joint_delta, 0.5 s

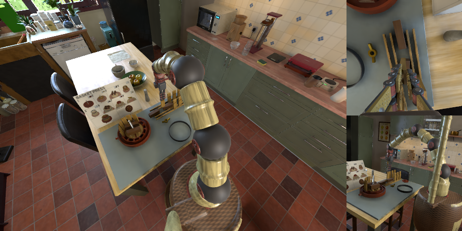R joints -3 30 21 74 0 55 -96, 716 32 187, 1 0 -100, 99 15 1, 9. Torso joints 356. Base. Camera 50 168 911, 53 -19 -83, -33 -94 0

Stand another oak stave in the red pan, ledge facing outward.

R432366534633503471738491 B500500500
